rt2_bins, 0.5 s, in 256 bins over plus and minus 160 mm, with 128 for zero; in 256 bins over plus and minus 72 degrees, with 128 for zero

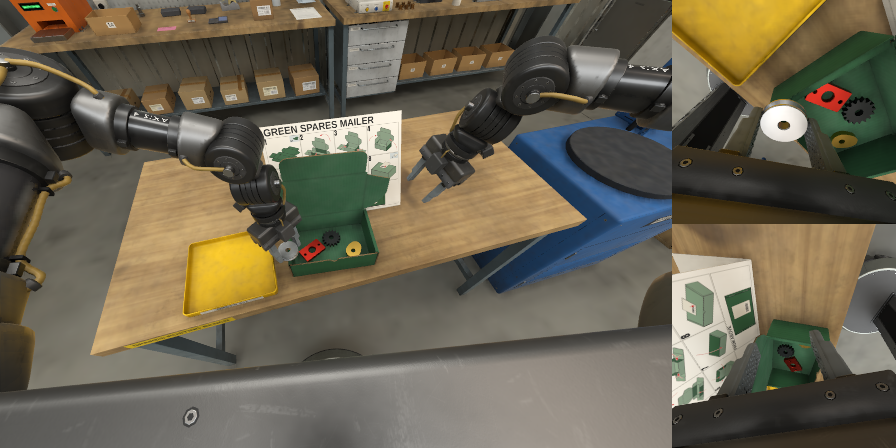R 517 -254 212, 12 29 -95, -90 -37 -23, 60. L 420 90 118, -13 -12 -98, 71 -70 -1, 51. Base. Head -5 55. Camera 122 -6 643, 57 -5 -82, -9 -100 0

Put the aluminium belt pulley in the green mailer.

0 128 128 128 128 128 128 116 149 48 93 128 127 121 168 128 128 128 128 128
